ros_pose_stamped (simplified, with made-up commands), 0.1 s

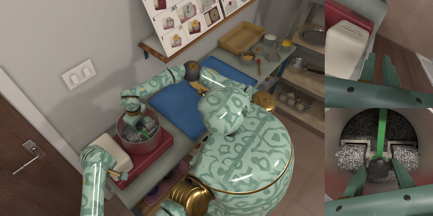R 502 88 202, 0 0 -100, -17 99 0, 50. L 389 365 287, 20 3 -98, -16 99 0, 16. Base. Camera -19 408 1078, 45 -42 -79, -76 -65 -8
right_pose: {position: {x: 0.5020, y: 0.0883, z: 0.2024}, orientation: {x: -0.085, y: 0.996, z: 0.001, w: 0.002}}
right_gripper: {position: 0.0499}
left_pose: {position: {x: 0.3885, y: 0.3648, z: 0.2870}, orientation: {x: -0.078, y: 0.992, z: 0.007, w: 0.100}}
left_gripper: {position: 0.0159}
base: {forward: 0.0000, left: 0.0000, turn_left: 0.000}

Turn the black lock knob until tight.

right_pose: {position: {x: 0.5015, y: 0.0881, z: 0.2029}, orientation: {x: 0.078, y: 0.997, z: 0.002, w: 0.003}}
right_gripper: {position: 0.0099}
left_pose: {position: {x: 0.3884, y: 0.3650, z: 0.2869}, orientation: {x: -0.078, y: 0.992, z: 0.007, w: 0.100}}
base: {forward: 0.0000, left: -0.0001, turn_left: 0.000}
